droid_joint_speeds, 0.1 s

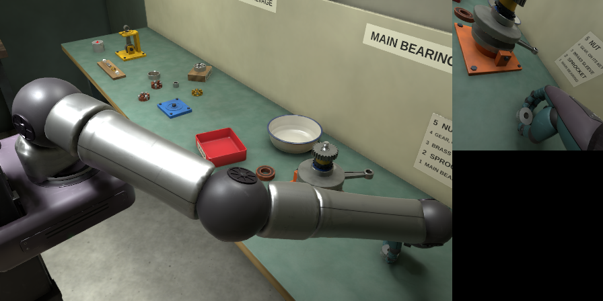R joints 71 98 72 41 -44 56 -74, 558 -431 27, 0 0 -100, 89 46 0, 29, tips 15 24 124, 24 69 125, 6 69 126, -10 41 61, -21 39 55. Torso joints 812. Base. Camera -71 -602 692, 53 62 -58, 75 -66 -1

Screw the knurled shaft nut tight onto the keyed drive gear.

[0.12, -0.40, -0.01, 0.38, 0.09, 0.09, 0.28, 0.85, 0.000, 0.000, 0.000, 0.000, 0.000, 0.000, 0.000, 0.000, 0.000, 0.001, 0.004, -0.014, 0.000, 0.000, 0.000, 0.000, 0.000, 0.000, 0.00]
